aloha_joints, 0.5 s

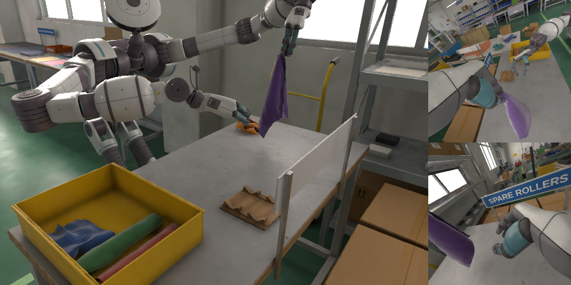R joints 112 56 -77 110 70 -36 85, 800 -75 1080, 6 81 -58, 100 -8 -1, 28, tips 22 33 153, 30 82 154, 6 82 155. L joints 139 37 -81 64 122 -86 -26, 833 173 1284, -15 -9 -98, -45 89 -1, 0, tips 19 -50 153, 29 -64 155, 6 -57 152. Torso joints 385. Base. Camera 1385 -961 1465, -56 71 -42, 78 62 1
[2.427, 0.644, -1.419, 1.116, 2.131, -1.497, -0.447, 0.00, 0.019, -0.050, 0.153, 0.029, -0.064, 0.155, 0.006, -0.057, 0.152, 1.947, 0.975, -1.349, 1.916, 1.230, -0.623, 1.490, 0.24, 0.022, 0.033, 0.153, 0.030, 0.082, 0.154, 0.006, 0.082, 0.155, 0.385, 0.000, 0.000, 0.000]

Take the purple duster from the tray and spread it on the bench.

[2.409, 0.545, -1.392, 0.942, 2.212, -1.690, -0.748, 0.00, 0.025, -0.080, 0.140, 0.028, -0.041, 0.146, 0.007, -0.051, 0.149, 1.947, 0.975, -1.349, 1.916, 1.231, -0.622, 1.490, 0.24, 0.022, 0.033, 0.153, 0.030, 0.082, 0.154, 0.006, 0.083, 0.155, 0.385, 0.000, 0.000, 0.000]
